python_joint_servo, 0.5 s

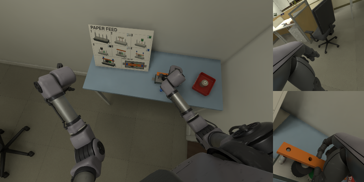R joints -9 12 98 -19 -67 60, 408 -419 91, 1 0 -100, 63 -78 1, 10, tips 15 28 108, 22 62 109, 5 45 63, -12 43 56, -28 40 51. L joints 29 -9 90 133 106 -105, 578 219 239, 14 0 -99, -3 -100 0, 96, tips 15 12 123, 26 -105 124, 5 -106 125, -16 -106 122, -40 -102 103. Torso joints 582. Base. Camera 205 -27 887, 27 -16 -95, -51 -86 0
right.servo_j([-0.153, 0.214, 1.709, -0.337, -1.177, 1.039])
right.gripper.move(0.010)
right.move_thumb(0.015, 0.028, 0.108)
right.move_index(0.022, 0.062, 0.109)
right.move_middle(0.005, 0.045, 0.063)
right.move_ring(-0.012, 0.043, 0.056)
right.move_little(-0.028, 0.040, 0.051)
left.servo_j([0.501, -0.155, 1.575, 2.317, 1.843, -1.824])
left.gripper.move(0.096)
left.move_thumb(0.015, 0.012, 0.123)
left.move_index(0.026, -0.105, 0.124)
left.move_middle(0.005, -0.106, 0.125)
left.move_ring(-0.016, -0.106, 0.122)
left.move_little(-0.040, -0.102, 0.103)
torso.move(0.582)
base.move(0.000, 0.000, 0.000)

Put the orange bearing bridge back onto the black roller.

right.servo_j([-0.152, 0.209, 1.677, -0.347, -1.147, 1.050])
right.gripper.move(0.000)
right.move_thumb(0.017, 0.036, 0.106)
right.move_index(0.022, 0.054, 0.106)
right.move_ring(-0.012, 0.042, 0.056)
right.move_little(-0.027, 0.040, 0.051)
